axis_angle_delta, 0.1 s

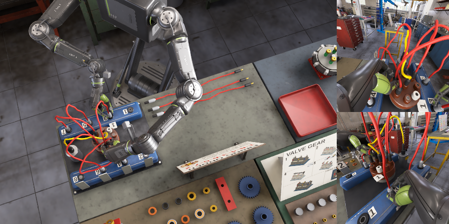R 462 151 84, 10 67 -73, 99 -13 1, 2, tips 18 36 124, 16 60 126, 6 45 63, -10 43 55, -22 42 51. L 600 257 150, -18 -65 -74, -96 29 -2, 0, tips 16 -38 123, 17 -60 126, 6 -45 63, -10 -43 56, -22 -41 51. Base. Camera 816 689 1458, -34 -21 -92, -53 85 0

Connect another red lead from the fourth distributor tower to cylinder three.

right position: 0.1 0.1 0.1; rotation: -0.62 0.78 -0.07 1.2; gripper: 0.0; thumb: 0.2 3.6 -1.9; index: 0.7 -3.9 -2.2; middle: 0.0 0.0 0.0; ring: 0.0 0.0 0.0; little: 0.0 0.0 0.0
left position: 0.1 -0.1 -0.1; rotation: 0.69 0.73 0.04 1.6; gripper: 0.1; thumb: 0.3 -3.3 -1.7; index: 0.7 3.9 -2.1; ring: 0.0 0.0 0.0; little: 0.0 0.0 0.0
